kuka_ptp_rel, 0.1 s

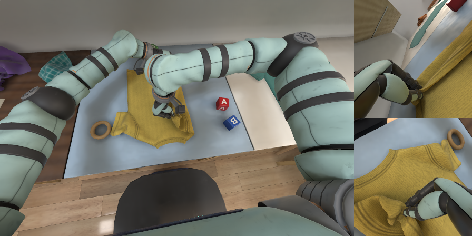R joints 99 41 -77 114 114 -96 34, 413 -34 30, 0 -53 -85, -1 85 -53, 0, tips 12 33 105, 18 43 106, 2 40 104. L joints 83 27 -54 57 121 -54 -46, 666 -58 25, 16 -33 -93, -10 93 -35, 0, tips 12 -31 105, 18 -41 105, 4 -41 106. Torso joints 121. Base. Head -9 49. Camera 221 -12 438, 40 -10 -91, -14 -99 4

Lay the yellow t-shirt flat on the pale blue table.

R: PTP_REL {A1 -0.05, A2 -0.32, A3 -0.11, A4 -0.13, A5 -0.21, A6 0.07, A7 0.14}
L: PTP_REL {A1 -0.11, A2 0.35, A3 -0.10, A4 0.66, A5 -0.16, A6 0.14, A7 0.36}
